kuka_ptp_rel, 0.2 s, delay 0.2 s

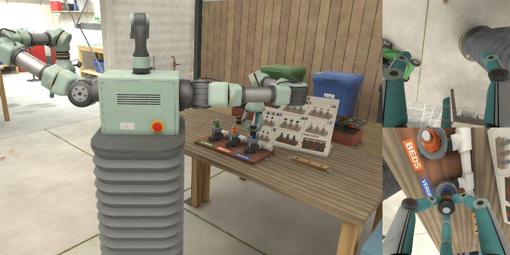R joints 76 91 -75 114 -125 110 -103, 336 -499 142, 0 0 -100, 2 -100 0, 25, tips 0 -20 145, 18 10 145, -18 11 146. L joints -10 116 26 120 -95 108 -86, 334 384 313, 0 0 -100, 0 -100 0, 142, tips 0 82 147, 71 -41 147, -71 -41 147. Torso joints 401. Base. Camera -1132 -149 644, 95 -3 -32, -3 -100 2

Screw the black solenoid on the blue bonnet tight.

R: PTP_REL {A1 -1.02, A2 0.01, A3 1.00, A4 0.04, A5 -0.03, A6 -0.06, A7 25.55}
R: GRIP(9.9)
R: SET_middle({middle_x -0.3, middle_y -1.1, middle_z -0.1})
